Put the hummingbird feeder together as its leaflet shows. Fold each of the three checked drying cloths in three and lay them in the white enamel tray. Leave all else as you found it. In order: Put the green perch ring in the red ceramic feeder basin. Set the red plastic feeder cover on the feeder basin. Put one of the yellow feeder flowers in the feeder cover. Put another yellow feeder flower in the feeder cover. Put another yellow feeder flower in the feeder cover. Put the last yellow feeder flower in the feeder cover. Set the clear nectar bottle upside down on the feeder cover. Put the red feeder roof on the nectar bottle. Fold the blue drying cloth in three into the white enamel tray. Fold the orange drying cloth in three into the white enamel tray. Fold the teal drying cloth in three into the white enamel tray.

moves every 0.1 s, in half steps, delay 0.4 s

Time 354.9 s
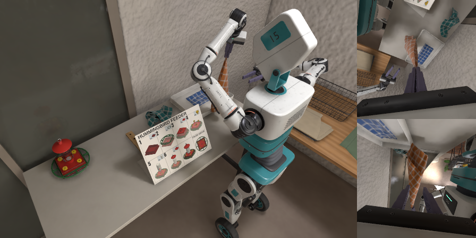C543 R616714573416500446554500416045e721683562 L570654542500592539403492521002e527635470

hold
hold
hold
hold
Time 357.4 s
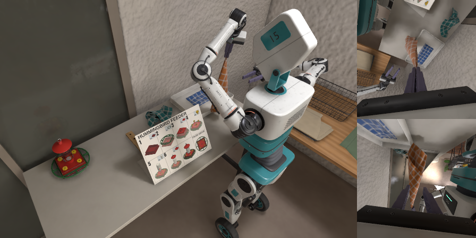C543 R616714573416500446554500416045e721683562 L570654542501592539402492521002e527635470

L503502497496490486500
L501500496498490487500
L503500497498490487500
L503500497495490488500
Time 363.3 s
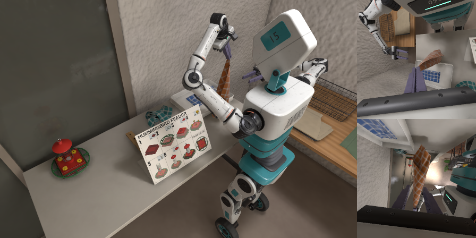C543 R616714573416500446554500416045e721683562 L573654538537587532444549433002e518641464

L498500499488472492500e505486491
L500500497488472492500
L501500498490472494500
L500500500490470494500
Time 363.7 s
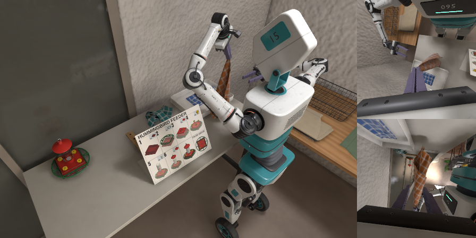C543 R616714573416500446554500416045e721683562 L573655538535588533461545420002e518639463

L498502499488468492500
L498500499489468491500
L500500497489470491500
L501500498489468491500
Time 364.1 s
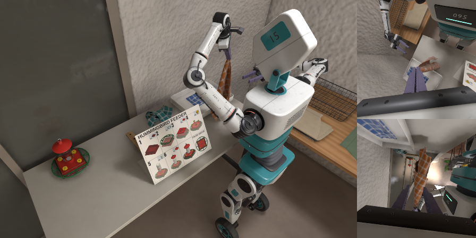C543 R616714573416500446554500416045e721683562 L573655537532589532481540410002e519637461

L501500498488468492500
L501500498490468494500
L500500500491466492500
L498500499489466491500
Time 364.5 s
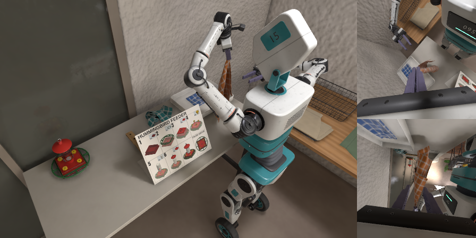C543 R616714573416500446554500416045e721683562 L573655537530590532506532405002e520635460

L498500499489468491500
L500502497491468492500e509484489
L500500497491468492500
L500500497491466492500
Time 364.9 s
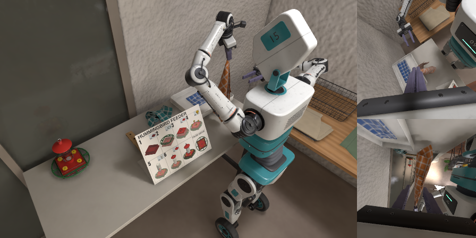C543 R616714573416500446554500416045e721683562 L573655537527591532532523408002e522632459

L500500500491466492500
L500500500491468492500
L501500498492468494500
L500500497492468494500
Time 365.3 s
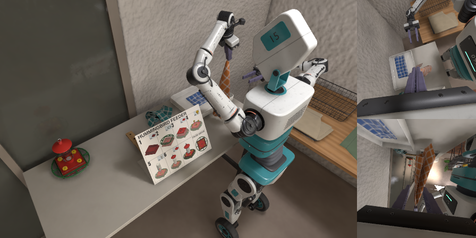C543 R616714573416500446554500416045e721683562 L573655536525592532555514417002e523630457

L500500497494470492500
L498500499494470492500
L498500499492470494500
L501500498492472494500
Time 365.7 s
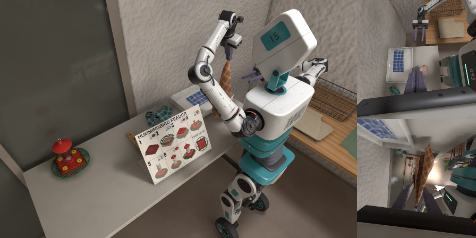C543 R616714573416500446554500416045e721683562 L573655536522592532574505433002e525627456

L501502498494472495500
L498500499495474493500
L498500499495474493500
L498500499495474493500e509488492
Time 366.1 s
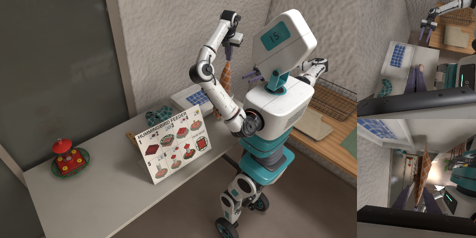C543 R616714573416500446554500416045e721683562 L573655536520593531587498451002e527626455

L501500498494476495500
L501500498495478496500
L500500500495478496500
L500500500497478495500
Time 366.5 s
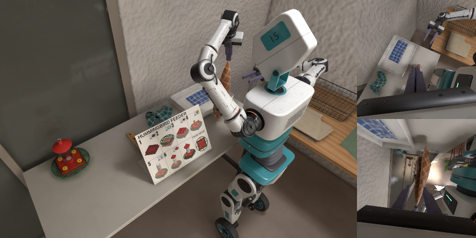C543 R616714573416500446554500416045e721683562 L572655535518593531595491470002e528624454

L500500500497480495500
L500500497498482496500
L501500498497484497500
L500500500497484497500
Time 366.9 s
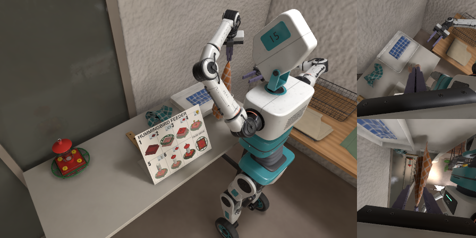C543 R616714573416500446554500416045e721683562 L572655535516594531598487487002e530622453

L500500500497484497500
L498500499498486496500
L498500499498490496500
L500500500498494499500
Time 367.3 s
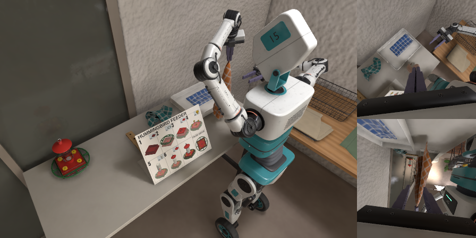C543 R616714573416500446554500416045e721683562 L573655535515594531599484501002e531621452

hold
hold
hold
hold
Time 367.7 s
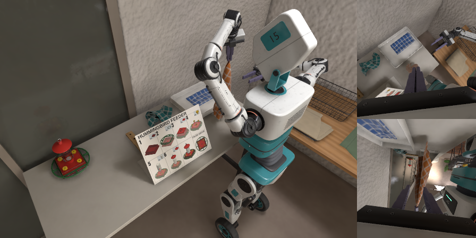C543 R616714573416500446554500416045e721683562 L572655535514594531598482510002e532620452

hold
hold
hold
hold
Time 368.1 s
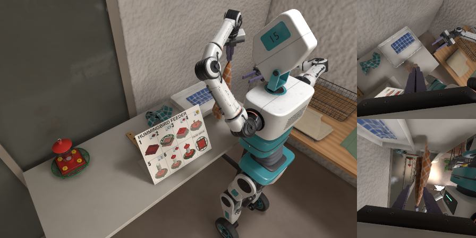C543 R616714573416500446554500416045e721683562 L573655535514594530598482511002e532620452

hold
hold
hold
hold
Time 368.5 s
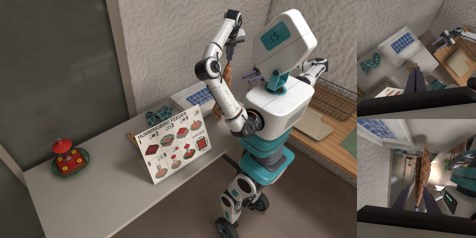C543 R616714573416500446554500416045e721683562 L573655535514594530598482511002e532620452

L500500500500502500500
L501500498500506500500
L501500498500510500500
L501500498500512500500
L501500498500514500500
L504500498500518500500
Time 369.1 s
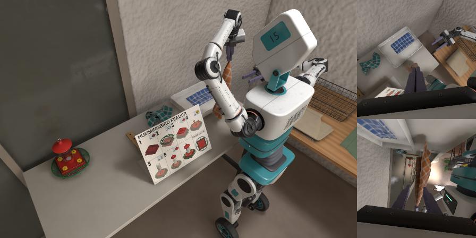C543 R616714573416500446554500416045e721683562 L573655535514594530598482509002e532620452

L504500498500520500500
L504500498500524500500
L505500497498526499500
L505500497498528499500
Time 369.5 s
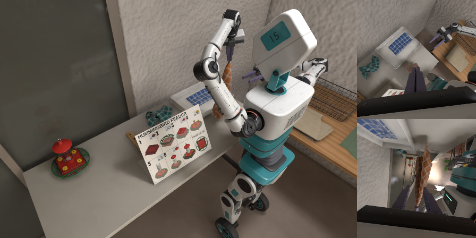C543 R616714573416500446554500416045e721683562 L573655535517594529598482499002e531621453

L505500497500528500500e497506510
L505500497500530500500
L505500497500532500500
L505502497500534500500
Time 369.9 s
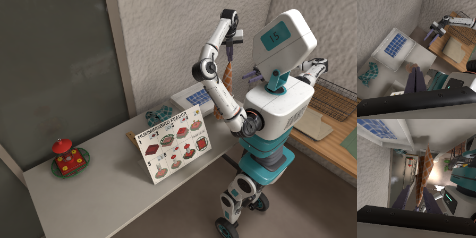C543 R616714573416500446554500416045e721683562 L574655534522594525597482481002e529623456

L505502497500534500500
L507500495500534500500
L507500495500532500500
L507500498500532500500
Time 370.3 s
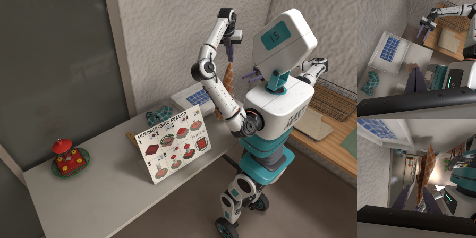C543 R616714573416500446554500416045e721683562 L575655533528594519590482459002e529625459

L505500497500532500500
L505500497500532500500
L505500497500530500500
L505500497500528500500
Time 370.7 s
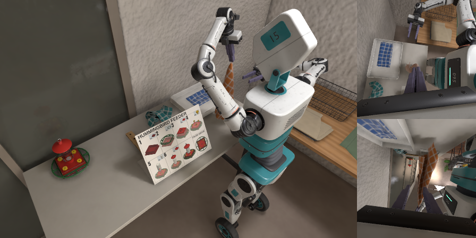C543 R616714573416500446554500416045e721683562 L577656532531594512577482438002e529628463

L505500497500526500500
L504500498500524500500
L504500498500522500500
L503500497500518500500
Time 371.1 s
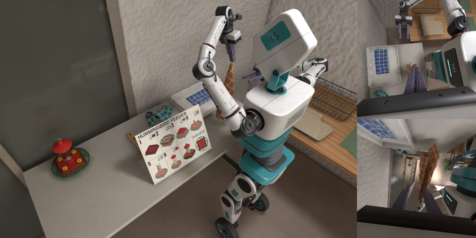C543 R616714573416500446554500416045e721683562 L578655532533594504560482422002e530630468

L503500497500516500500
L503500497500514500500
L503500500500510500500
L503500500500508500500
